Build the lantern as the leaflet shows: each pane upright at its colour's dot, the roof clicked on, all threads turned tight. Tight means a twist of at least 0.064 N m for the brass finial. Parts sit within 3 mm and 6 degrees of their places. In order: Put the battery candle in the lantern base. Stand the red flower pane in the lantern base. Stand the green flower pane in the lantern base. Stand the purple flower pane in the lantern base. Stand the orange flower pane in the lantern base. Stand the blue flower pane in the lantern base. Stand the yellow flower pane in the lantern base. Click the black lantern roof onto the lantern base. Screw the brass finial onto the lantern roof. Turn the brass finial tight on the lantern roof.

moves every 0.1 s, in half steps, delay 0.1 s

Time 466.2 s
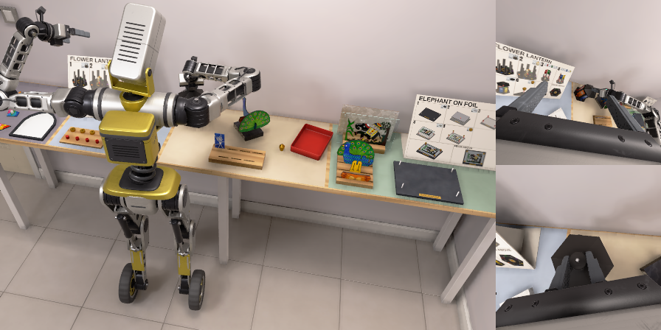C543 R446795702493583555599500513028e513740637 L341713663551551569585460466110e280745601

R503516511
R501508503
R501506498
hold
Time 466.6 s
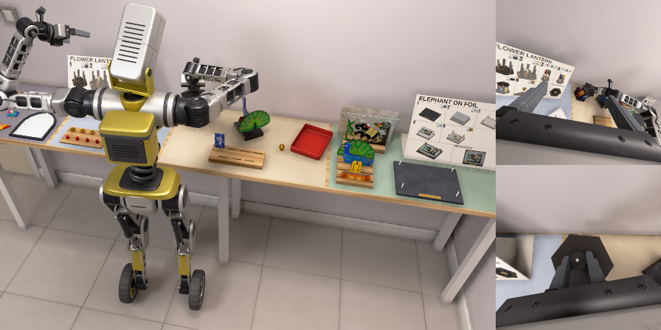C543 R448799706496582557600500508028e511742638 L341713663552551569585460466110e280745601

hold
hold
R499506502497500501500
R499514502
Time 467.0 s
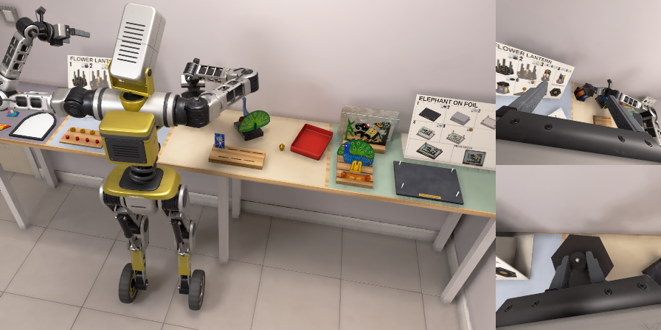C543 R448800706496582556600500508028e511742638 L341713663552551569585460466110e280745601

R500518500
R500516500
R500514500
R500516500
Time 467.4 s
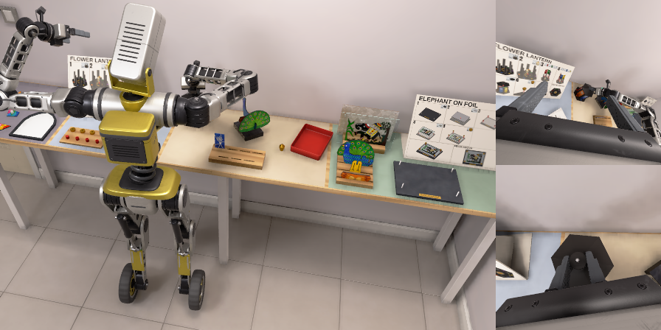C543 R448803706496583555600500508028e511744638 L341713663551551569585460466110e280745601

R500518500498500499500
R500526500
R500534500
R500540500
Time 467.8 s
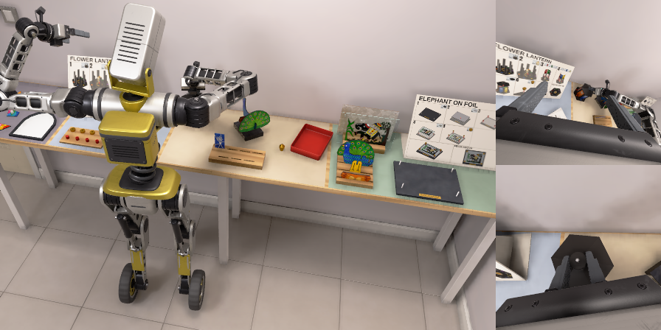C543 R448804706496582557600500507028e511745638 L341713662552551569585460466110e280745601

R500540500
hold
hold
R500528500
R500518500
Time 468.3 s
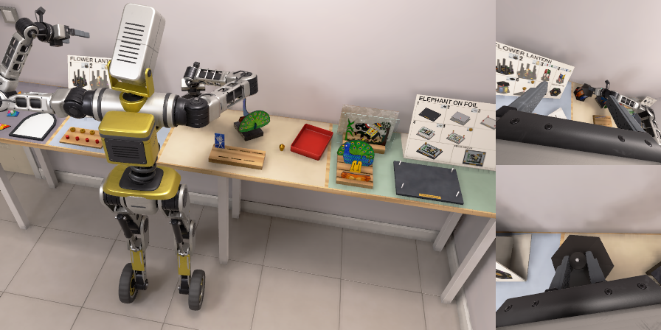C543 R448804706496582558600500507028e511746638 L341713662552551569585460466110e280745601

R500508500
R500500500
R500494500
R499490502
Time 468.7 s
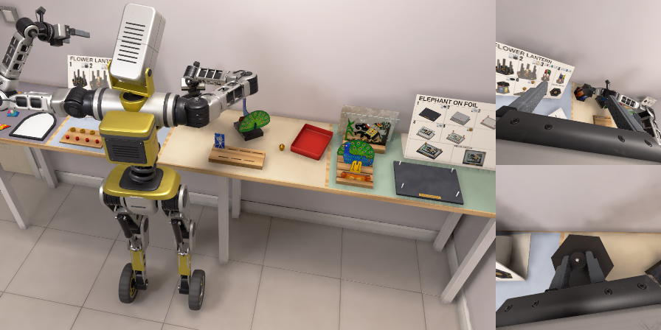C543 R448804706496583556600500507028e511745638 L341713663551551569585460466110e280745601

hold
hold
R500494500
R500500500502500501518
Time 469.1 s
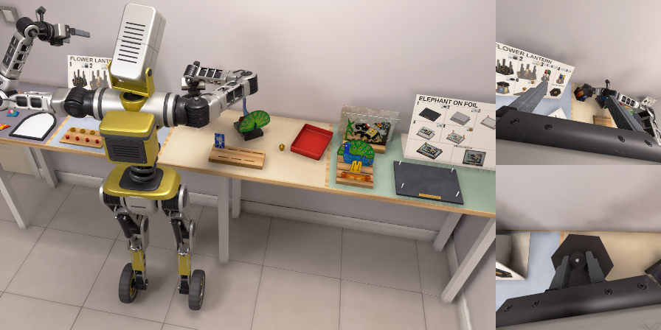C543 R448804706496584555600500507028e511745638 L341713663551551569585460466110e280745601

hold
hold
hold
hold
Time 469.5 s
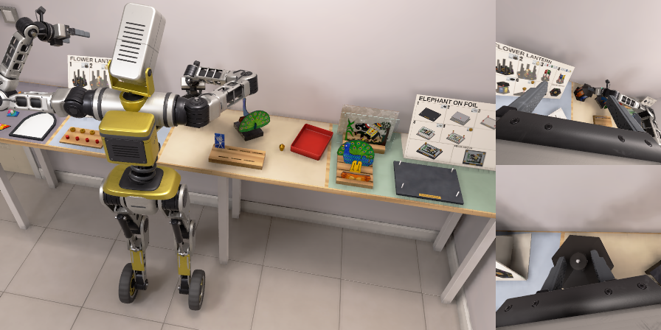C543 R448804706496583555600500507046e511745638 L341713663551551569585460466110e280745601

hold
hold
hold
R500476500
R501454498e505468498
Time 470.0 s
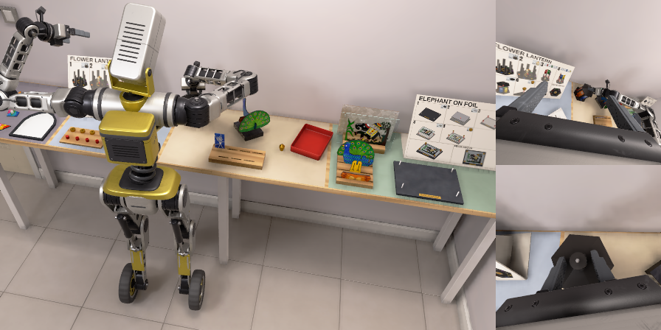C543 R448804706496583555600500507046e511745638 L341713663552551569585460466110e280745601

R513446493498496499500e515466490
R527454483494490499500e528472474
R556466469491484500500
R580480455488478498500
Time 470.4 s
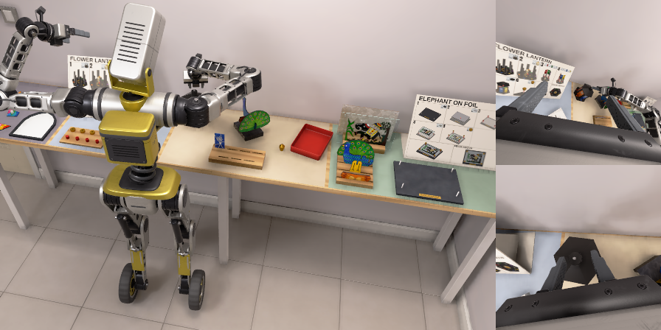C543 R452793703493585553599500512046e514739635 L341713663552551569585460466110e280745601

R593488446486474497500
R596494445486474497500
R598500446486474497500
R598504446487474495500
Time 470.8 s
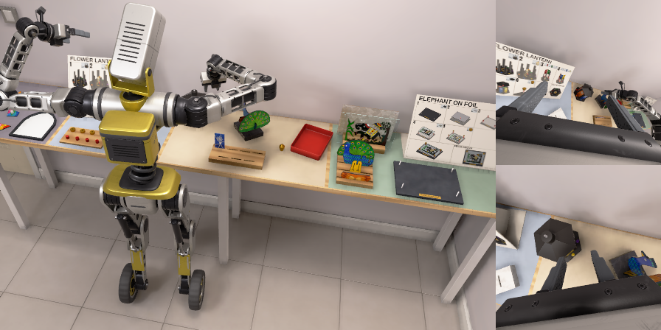C543 R472791692486590542595500530046e528737619 L341713663552551569585460466110e280745601

R598506446488474493500
R597510444486474492500
R599514445486474492500
R598516446488472493497
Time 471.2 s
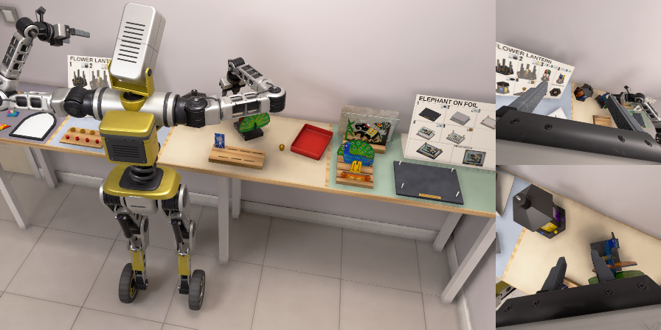C543 R494792680483594530588500548046e536738601 L341713663552551569585460466110e280745601

R598518446488472493497
R598522446487474491500
R598528446488474489500
R597530448490474490500
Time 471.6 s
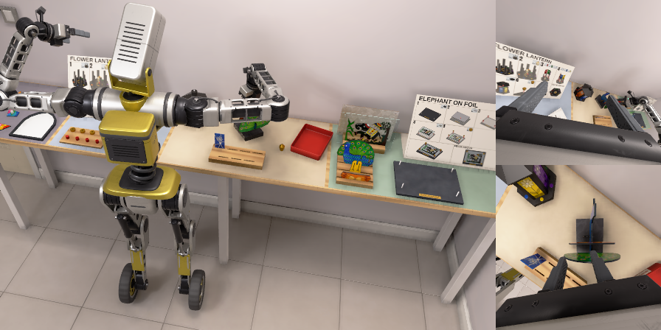C543 R515796668484597519576500565043e539739589 L341713663552551569585460466110e280745601

R594536449490474490500
R593542451491474488500
R590552452491474488500
R587560454492474489500
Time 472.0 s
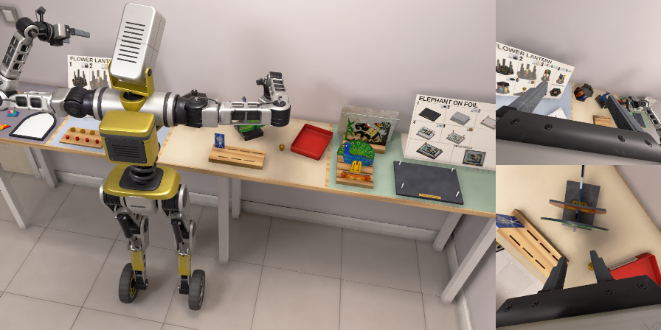C543 R536805658489599509562500578043e539740582 L341713663552551569585460466110e280745601

R577572460493474487500
R564580467493474487500
R544582478493476487500
R526574487494482490500
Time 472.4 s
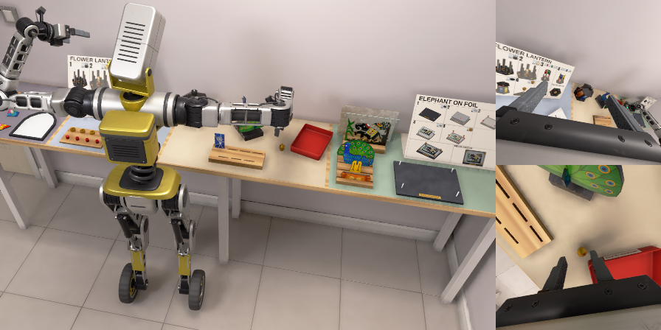C543 R551821649496600502546500589043e539742581 L341713663552551569585460466110e280745601

R510552494498488495500
R504530497
R501512503
R499506502
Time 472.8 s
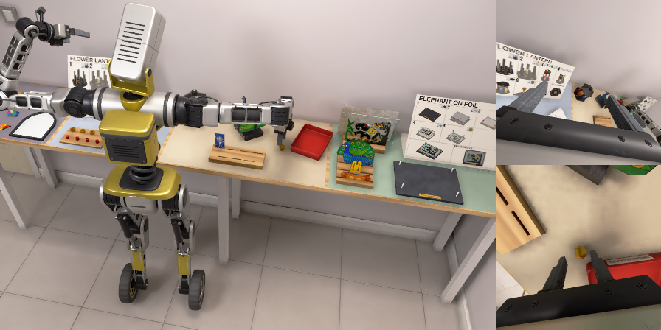C543 R553831648499600500539500592043e539744585 L341713663552551569585460466110e280745601

hold
hold
hold
R506518501498500499500
R511536501
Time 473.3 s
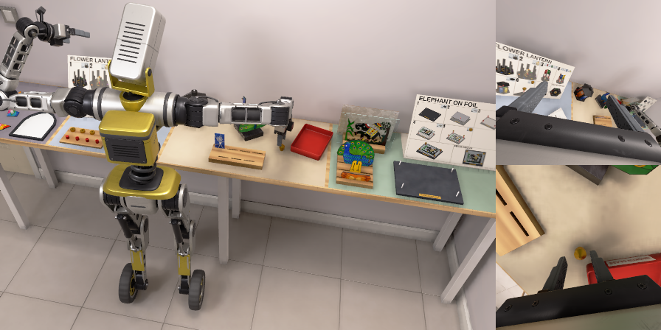C543 R553831648500600500539500592043e539744585 L341713663552551569585460466110e280745601

R506546501
R503544499501502498500
R500528500
R500508500500500500500
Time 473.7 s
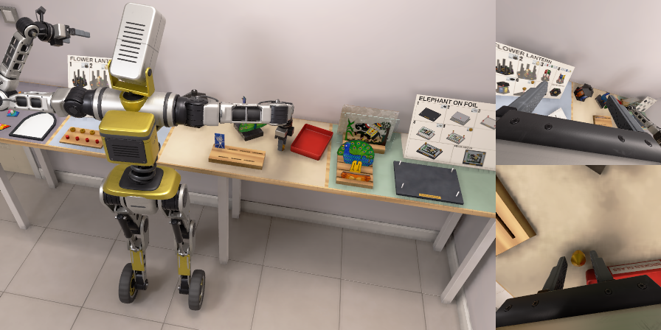C543 R555840648500600500540500592043e538747589 L341713663551551569585460466110e280745601

R500500500
R500500500500500500460
R500500500500500500460
R500500500500500500462
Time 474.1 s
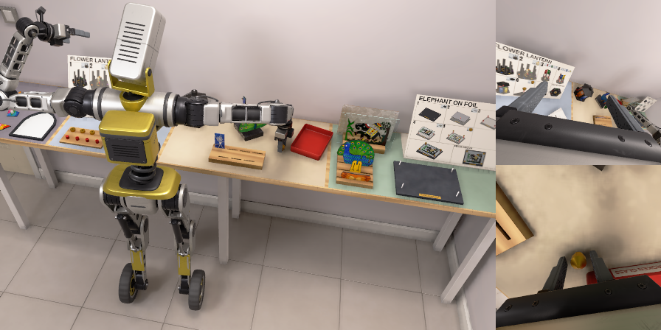C543 R555841648500600500540500592038e538747590 L341713663552551569585460466110e280745601

hold
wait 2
R499474502500496500500
R497446501500490500500
R491420504500478500500
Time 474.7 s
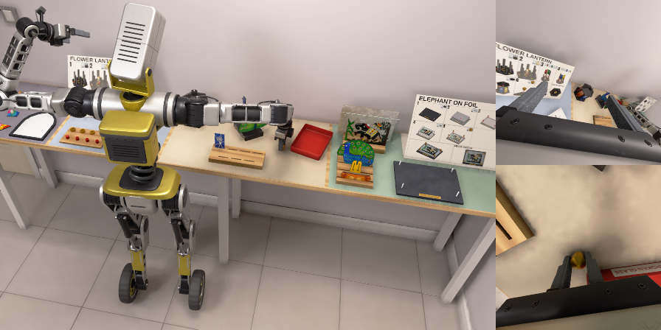C543 R555839648500600500539500592025e538747589 L341713663551551569585460466110e280745601

R481404510500468500500
R467398518500462500500
R453404524500462500500
R440414531499462502500
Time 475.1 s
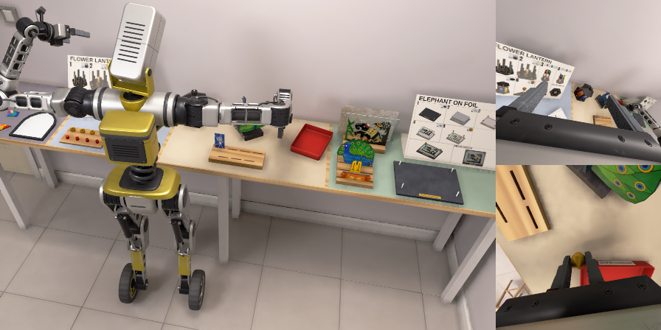C543 R551820651501600500518499598025e539742583 L341713663551551569585460466110e280745601

R431424538497462501500
R422436542498462499500
R416444545500462500500
R412452548499462502500
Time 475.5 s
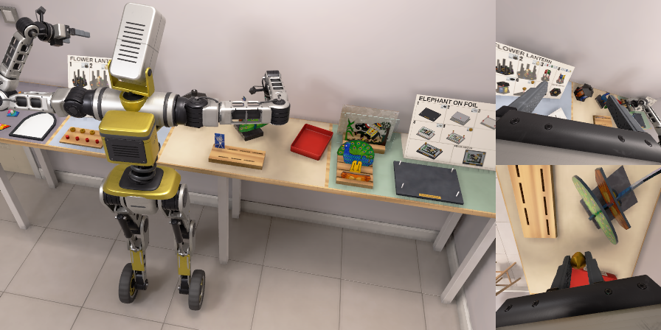C543 R536803658501600500490500599025e539741586 L341713663551551569585460466110e280745601

R410460548499462502500e491490561
R407468549500462500500e487490566
R404472550500462500500e481492572
R404476550500462500500e473494574
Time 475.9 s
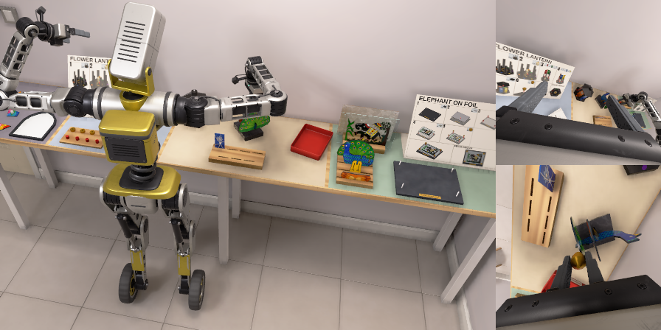C543 R516794669501600500462500592025e537740599 L341713663551551569585460466110e280745601

R403480552502462501500e468490576
R403486552501462503500
R403490552499462502500
R403492552500462500500
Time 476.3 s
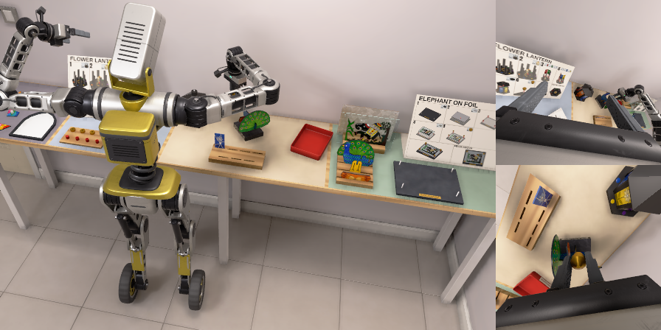C543 R495790680500600500437500578025e530738616 L341713663551551569585460466110e280745601

R401496551500462500500
R401500551502462501500
R403502552502462501500
R403506552502462501500
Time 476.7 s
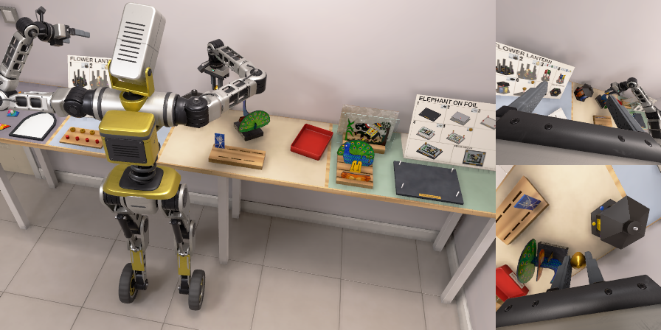C543 R474789691500600500417500556025e517738633 L341713663551551569585460466110e280745601

R404508550500462500500
R416512545500468500500
R432516536502474501500
R458516523502482501500
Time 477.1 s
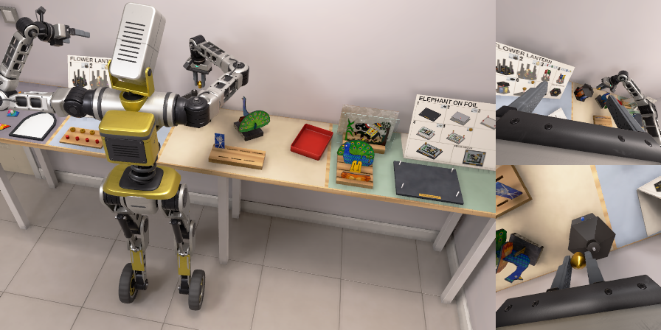C543 R454790701500600499405500532025e499738646 L341713663551551569585460466110e280745601

R483514511
R496510503
R500506500
hold
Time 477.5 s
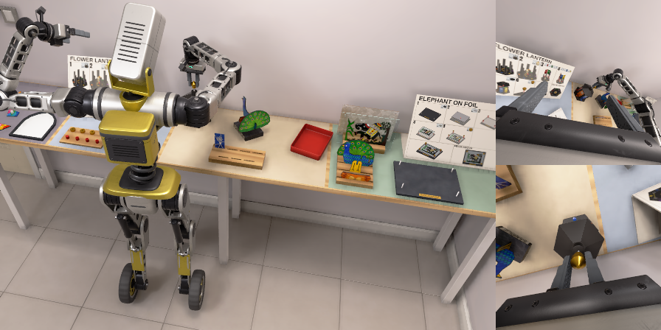C543 R448793704500600500403500524025e494740648 L341713663551551569585460466110e280745601

R500500500500498500500
R500500500
hold
R500502500
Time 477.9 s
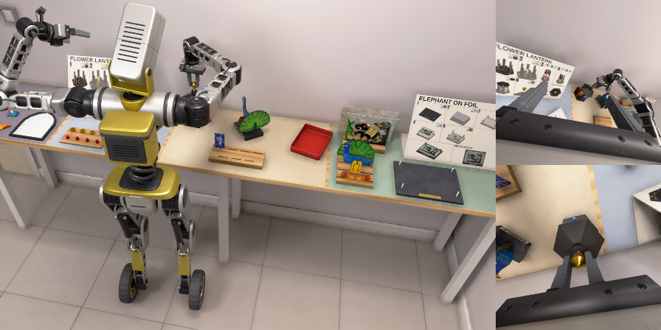C543 R448794704500600500403500523025e494740648 L341713663552551569585460466110e280745601

R500506500501502498500
R502510501
R500512500
R500512500
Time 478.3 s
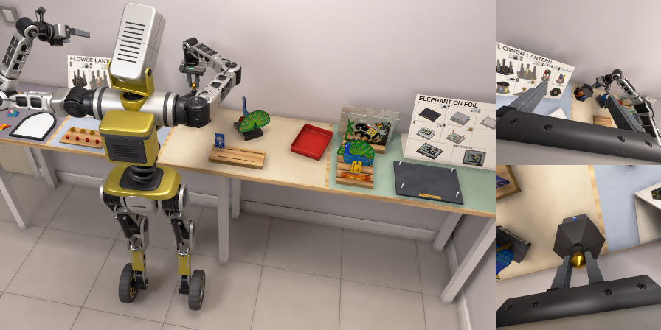C543 R448795705501600500403501524025e494741648 L341713663552551569585460466110e280745601

R500512500
R500512500500508500500
R500508500500544500500
R500506500500584500500
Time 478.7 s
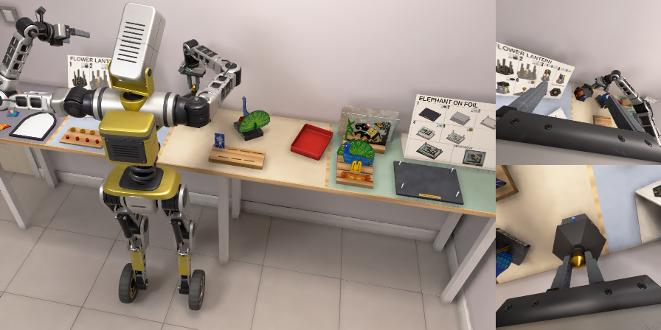C543 R448797704500600500405500530025e494742648 L341713663552551569585460466110e280745601

R500506500500604500500
R501506498500608500500
R501506498500610500500
R501506498500610500500e499500502
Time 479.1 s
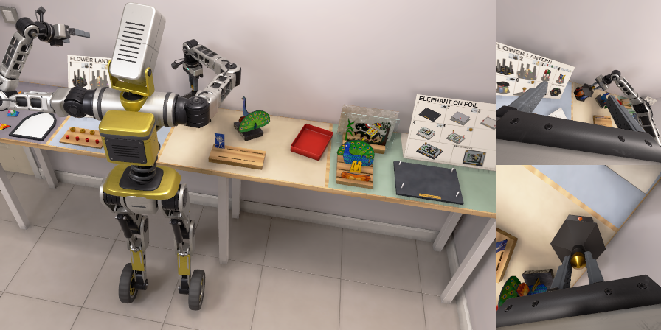C543 R448797704501600500451500587025e493742649 L341713663552551569585460466110e280745601

R501506498500608500500
R501506498500608500500
R501506498500610500500
R501506498500610500500
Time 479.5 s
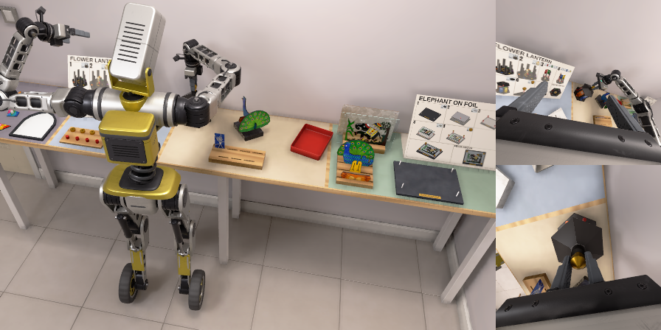C543 R448797705500600500529500596025e493742649 L341713663552551569585460466110e280745601

R501506498500610500500
R499506497500608500500
R499506497500608500500
R499506497500610500500
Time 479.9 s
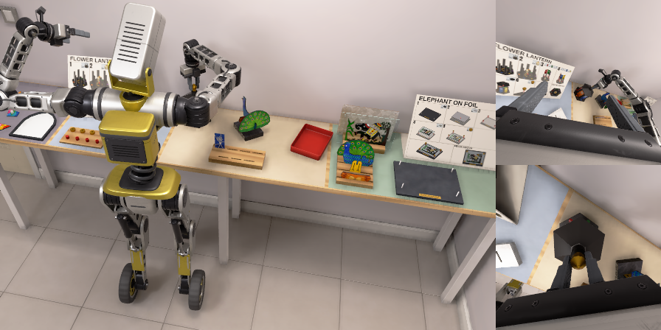C543 R448797705500600500589500545025e493742649 L341713663552551569585460466110e280745601

R499506497500610500500
R498506499500608500500e500498500
R498506499500608500500
R498506499500608500500
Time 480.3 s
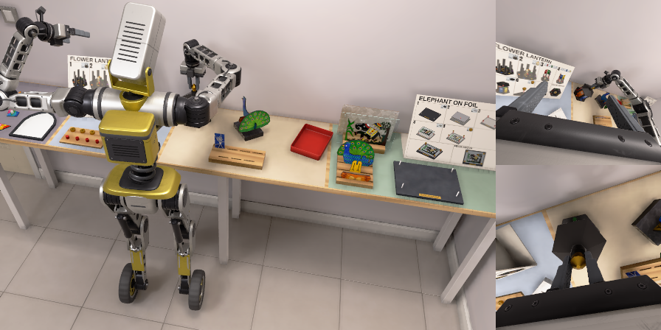C543 R448797705500600500594500467025e494742649 L341713663552551569585460466110e280745601

R498506499500610500500
R498506499500610500500
R498506499500608500500
R498506499500608500500
